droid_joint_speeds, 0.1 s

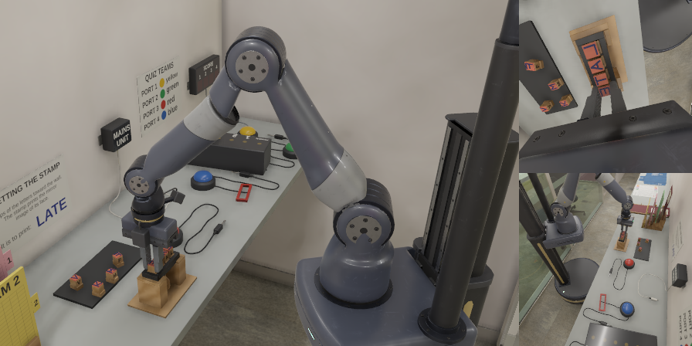R joints 21 41 93 0 46 -76, 469 -157 106, 0 -1 -100, -83 56 0, 18. Torso joints 558. Base. Camera 466 809 853, -21 -85 -48, -98 22 3

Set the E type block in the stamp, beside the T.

[0.00, 0.00, -0.01, 0.00, 0.01, 0.05, 0.75, 0.000, 0.000, 0.000, 0.00]
